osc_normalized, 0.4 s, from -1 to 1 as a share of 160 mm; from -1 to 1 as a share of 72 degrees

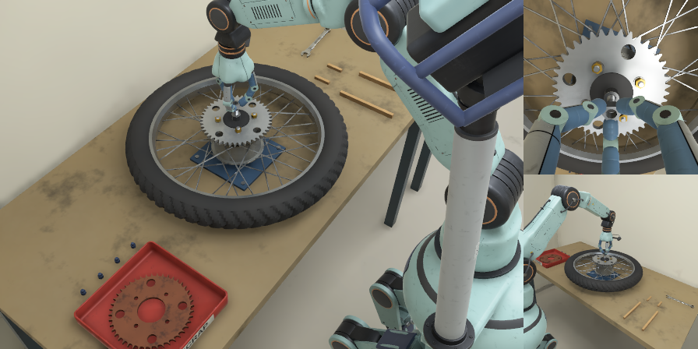R 552 54 184, 1 -1 -100, -99 10 -1, 14, tips 0 -14 146, 13 8 146, -13 8 146. Base. Camera -168 777 1083, 44 -49 -75, -76 -66 -1

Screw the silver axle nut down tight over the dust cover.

[0.002, 0.001, -0.051, 0.000, 0.000, 0.000, 1.00, 0.000, 0.000, 0.000, 0.000, 0.000, 0.000, 0.000, 0.000, 0.000, 0.000, 0.000, 0.000]
